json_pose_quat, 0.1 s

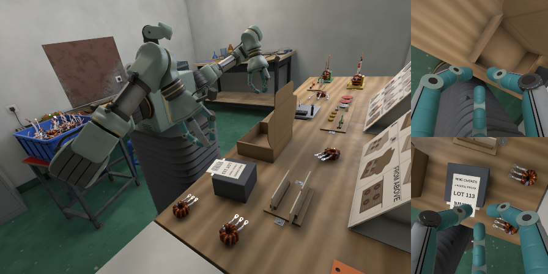R 434 -218 214, 30 20 -93, -21 -94 -27, 24, tips 0 -20 147, 17 10 146, -17 10 146. L 385 281 211, 27 -19 -94, 86 -39 32, 24, tips 0 20 147, 17 -10 147, -18 -10 147. Base. Camera 757 -574 472, -60 66 -46, 78 60 -16
{"right": {"position": [0.434, -0.218, 0.214], "rotation": [0.121, -0.975, 0.124, -0.137], "gripper": 0.024, "thumb": [0.000, -0.020, 0.147], "index": [0.017, 0.010, 0.146], "middle": [-0.017, 0.010, 0.146]}, "left": {"position": [0.385, 0.281, 0.211], "rotation": [0.156, 0.832, 0.529, 0.061], "gripper": 0.024, "thumb": [0.000, 0.020, 0.147], "index": [0.017, -0.010, 0.147], "middle": [-0.018, -0.010, 0.147]}, "base": [0.000, 0.000, 0.000]}

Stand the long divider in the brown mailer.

{"right": {"position": [0.433, -0.217, 0.214], "rotation": [0.121, -0.975, 0.124, -0.138], "index": [0.018, 0.010, 0.147], "middle": [-0.018, 0.010, 0.147]}, "left": {"position": [0.384, 0.282, 0.212], "middle": [-0.017, -0.010, 0.147]}, "base": [0.016, 0.041, 0.072]}
